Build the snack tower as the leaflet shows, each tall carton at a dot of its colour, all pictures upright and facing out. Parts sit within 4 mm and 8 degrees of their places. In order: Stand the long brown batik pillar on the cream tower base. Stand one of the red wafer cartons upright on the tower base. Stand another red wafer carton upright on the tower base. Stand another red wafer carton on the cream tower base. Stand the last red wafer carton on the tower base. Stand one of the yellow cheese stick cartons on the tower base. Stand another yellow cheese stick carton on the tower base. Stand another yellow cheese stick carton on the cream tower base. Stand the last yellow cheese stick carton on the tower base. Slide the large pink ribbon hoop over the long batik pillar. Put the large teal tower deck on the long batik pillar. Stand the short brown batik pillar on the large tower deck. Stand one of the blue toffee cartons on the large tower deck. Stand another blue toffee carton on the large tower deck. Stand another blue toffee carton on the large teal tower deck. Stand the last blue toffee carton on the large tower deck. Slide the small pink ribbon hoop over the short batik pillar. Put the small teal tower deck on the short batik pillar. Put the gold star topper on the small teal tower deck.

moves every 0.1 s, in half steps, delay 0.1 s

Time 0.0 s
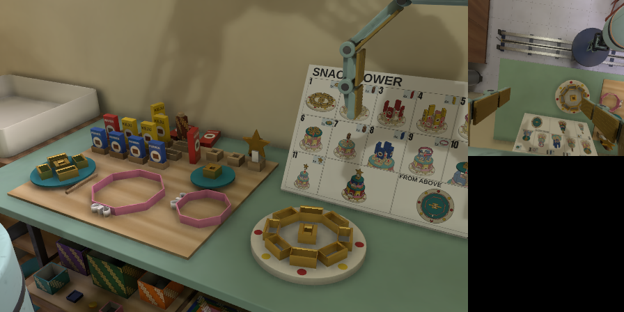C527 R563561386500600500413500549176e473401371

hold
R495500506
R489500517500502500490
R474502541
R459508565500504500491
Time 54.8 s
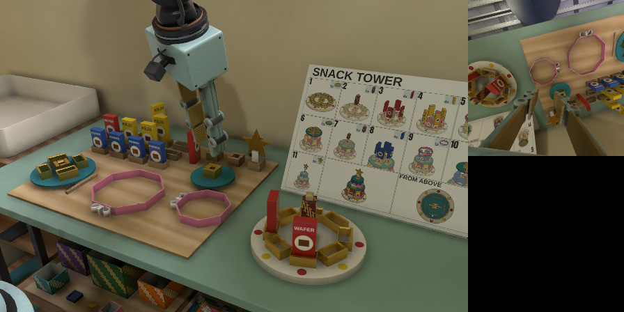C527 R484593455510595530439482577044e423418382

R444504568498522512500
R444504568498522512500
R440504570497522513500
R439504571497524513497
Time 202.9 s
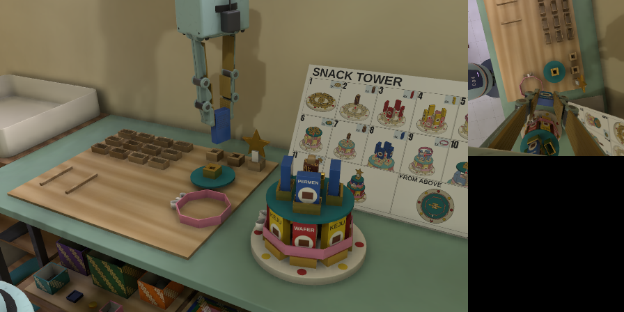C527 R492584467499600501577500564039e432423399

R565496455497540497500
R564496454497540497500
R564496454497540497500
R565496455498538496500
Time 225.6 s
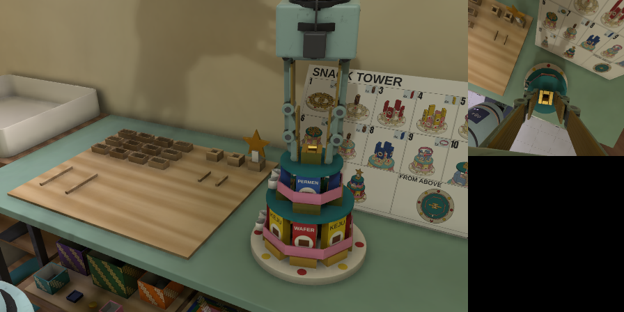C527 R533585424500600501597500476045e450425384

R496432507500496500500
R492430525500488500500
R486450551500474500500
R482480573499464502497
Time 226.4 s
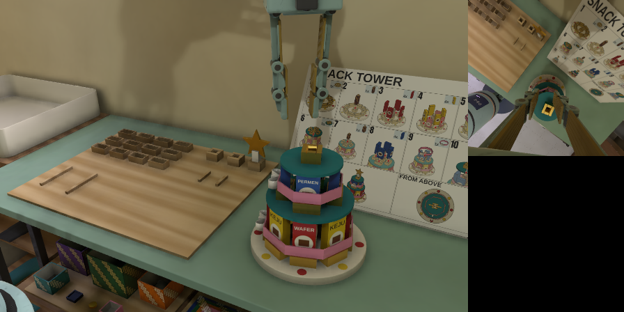C527 R528571441501600500600499505041e443424388

R478526580503460503500
R478526580504460501500
R479526579504462501497
R476524579503462500500
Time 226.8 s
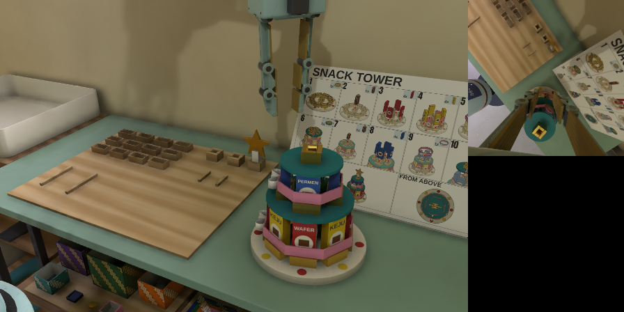C527 R523576457500600499595500533041e445427397

R477526582503462500500
R478526580503462500500
R479528579503462503500
R479530579503462503497
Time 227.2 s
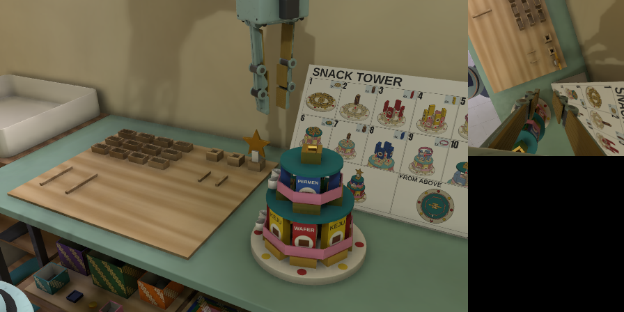C527 R519581473501600499582500557038e447430407

R479530579504462501500
R478536577503462500500
R479542576503462500500
R481552567503468500500
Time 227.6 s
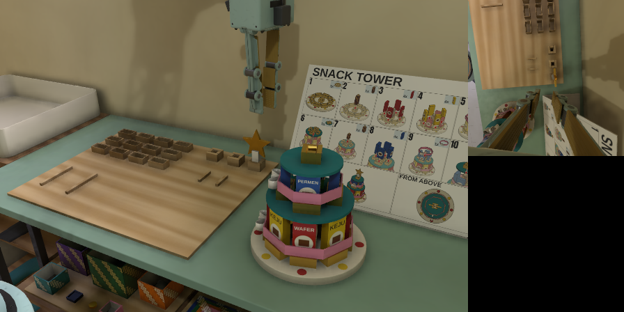C527 R514587489500600499564501577035e450435418

R486556548504476501500
R491550529504486501500
R498538512
R500520503
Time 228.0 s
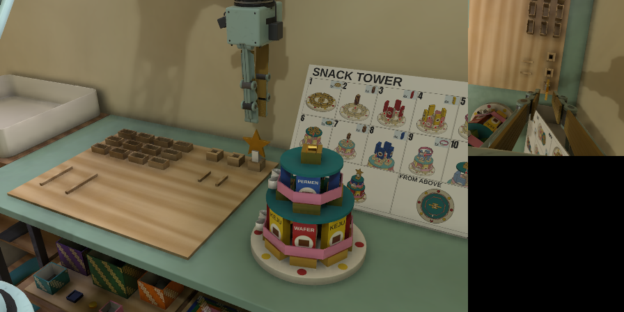C527 R511598500500600498549502587035e453441428

R500510500
R500502500503500500500
hold
hold
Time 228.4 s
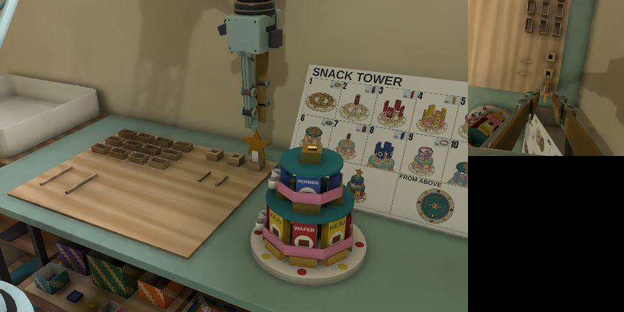C527 R511601500500600500549500587035e454442429

R500510500
R503522500
R503540500
R501550498
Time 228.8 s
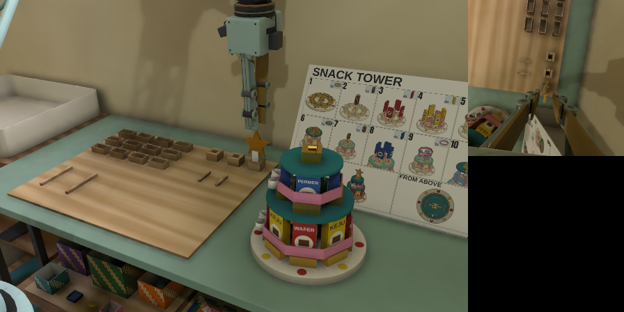C527 R512602500500600500549500587035e454443430

R500556500
R500556500
R500554500
R500550500501500498486
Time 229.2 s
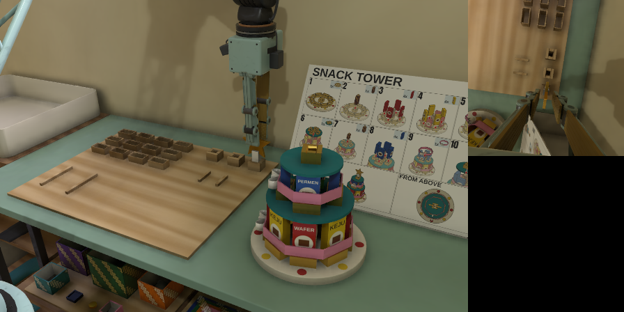C527 R512613500499600500549500587035e458447434

R500538500
R500522500
R500508500
R500504500500500500500
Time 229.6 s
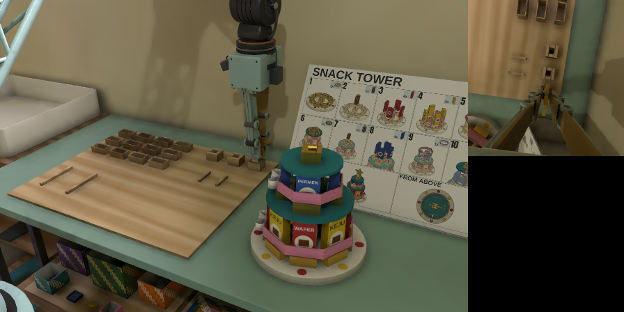C527 R512621500500600500549500587021e461450438

hold
R500500500500500500492
hold
hold
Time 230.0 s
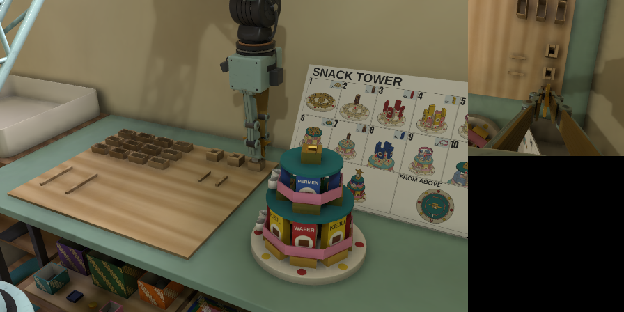C527 R512622500500600500549500587017e461451438

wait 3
R500486500
R500468500
R500438500
R500416500
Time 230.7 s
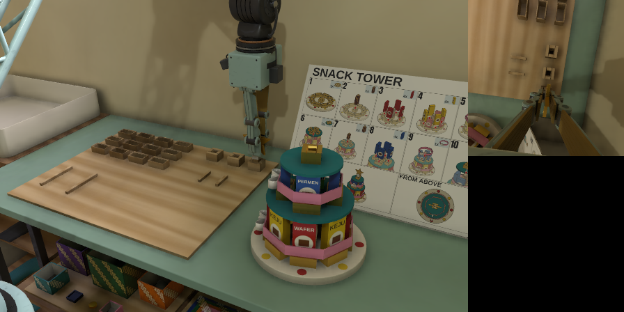C527 R512619500500600500549500587017e460449436

R500396500
R500390497499502502500
R504392485499508502500
R510400466499516502500
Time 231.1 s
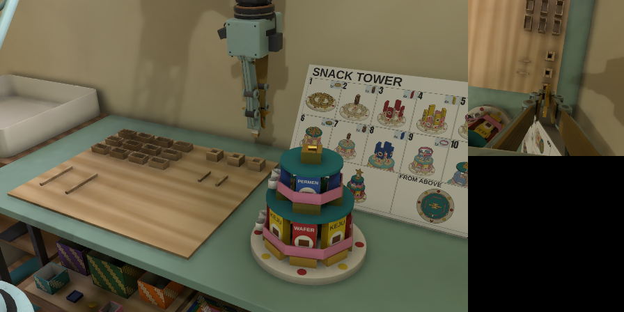C527 R512599500501600501549499587017e453441428

R517420444499526502500
R520440428497534503500
R521460421497538503500
R522468420496540502500
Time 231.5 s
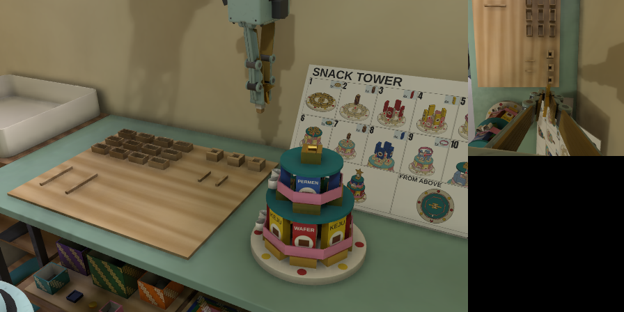C527 R515582490500600502563499578017e448433415

R523476418497540500500
R523480418496540499500
R520482418497538500500
R522482420497538500500
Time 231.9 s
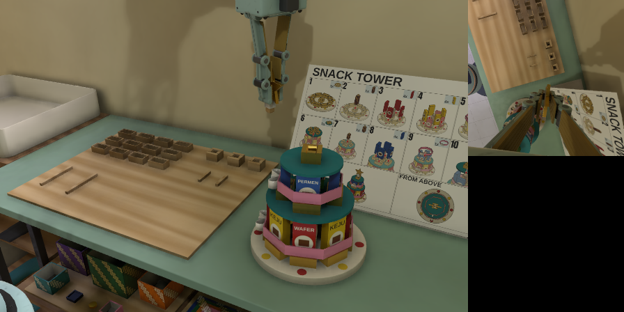C527 R519577474500600502582499557017e446429404

R523482418497538500500
R522482420494540501500
R522482420494540501500
R522482420496538499500
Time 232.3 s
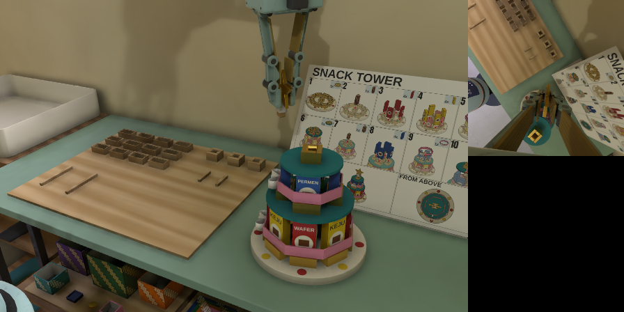C527 R523573457500600502595500533017e444426395

R520484418497538500500
R522486420497538500500
R522488420497540500500
R522492420497538500500
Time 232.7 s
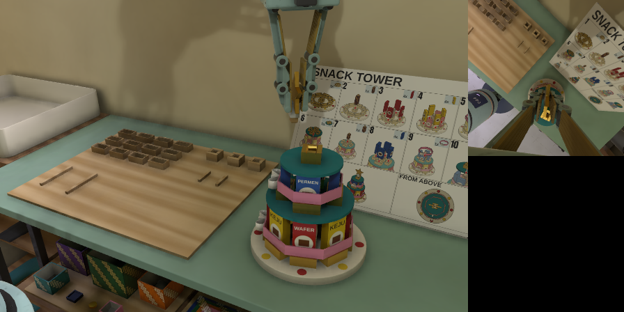C527 R528569441500600502600500506017e442423387

R520498426496536499500
R519506436496532499500
R513516459496520499500
R507520482496508499500
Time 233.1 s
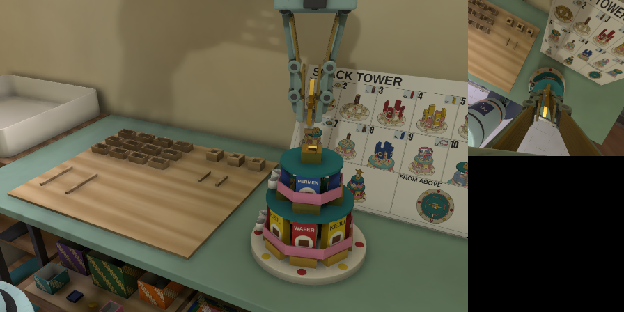C527 R532568426500600502598501480017e441422380

R500514497
hold
hold
hold
